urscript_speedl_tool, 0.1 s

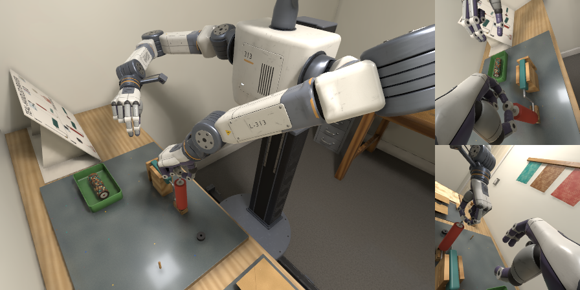R -224 418 585, 10 82 -57, 14 -57 -81, 46, tips 15 16 125, 24 77 126, 7 77 126, -10 40 66, -22 39 59. L -84 480 464, 0 100 0, 90 0 -43, 5, tips 17 -33 106, 18 -61 107, 6 -45 63, -10 -43 56, -22 -42 51. Base. Camera 647, 2 62 79, 100 -4 0

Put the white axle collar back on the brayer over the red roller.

speedl(in_tool([0.000, 0.000, 0.000, 0.00, 0.00, 0.00]), a=5) # right
rq_move(133) # right
set_thumb([0.000, 0.000, 0.000]) # right
set_index([0.000, 0.000, 0.000]) # right
set_middle([0.000, 0.000, 0.000]) # right
set_ring([0.000, 0.000, 0.000]) # right
set_little([0.000, 0.000, 0.000]) # right
speedl(in_tool([-0.007, -0.005, 0.019, 0.00, 0.00, 0.00]), a=5) # left
rq_move(255) # left
set_thumb([0.000, 0.000, 0.000]) # left
set_index([0.000, 0.000, 0.000]) # left
set_middle([0.000, 0.000, 0.000]) # left
set_ring([0.000, 0.000, 0.000]) # left
set_little([0.000, 0.000, 0.000]) # left
set_base([0.000, 0.000, 0.00])
